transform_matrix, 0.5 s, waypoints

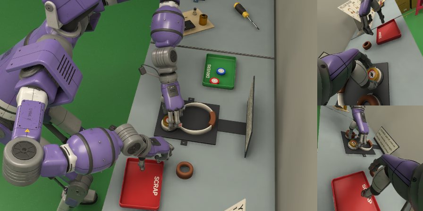R 429 -244 81, 0 0 -100, 71 71 0, 71, tips 15 4 124, 24 90 125, 6 90 126, -10 40 66. L 445 -24 48, 0 1 -100, -50 87 1, 51, tips 15 -14 124, 24 -80 125, 7 -80 125, -10 -40 66. Base. Camera 556 -1113 1274, -9 68 -73, 99 17 3
right matrix: -0.708 0.706 -0.001 0.429 0.706 0.708 -0.001 -0.244 0.001 -0.001 -1.000 0.081; gripper: 0.071; thumb: 0.015 0.004 0.124; index: 0.024 0.090 0.125; middle: 0.006 0.090 0.126; ring: -0.010 0.040 0.066
left matrix: -0.866 -0.500 -0.001 0.445 -0.500 0.866 0.012 -0.024 -0.005 0.011 -1.000 0.048; gripper: 0.051; thumb: 0.015 -0.014 0.124; index: 0.024 -0.080 0.125; middle: 0.007 -0.080 0.125; ring: -0.010 -0.040 0.066
base: 0.000 0.000 0.000

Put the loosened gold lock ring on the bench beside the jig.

right matrix: -0.708 0.706 0.000 0.429 0.706 0.708 0.000 -0.244 0.000 0.000 -1.000 0.082; middle: 0.006 0.091 0.125; ring: -0.010 0.040 0.065
left matrix: -1.000 -0.014 -0.001 0.447 -0.014 1.000 0.001 -0.025 0.001 0.001 -1.000 0.050; gripper: 0.052; thumb: 0.015 -0.013 0.124; middle: 0.007 -0.081 0.125
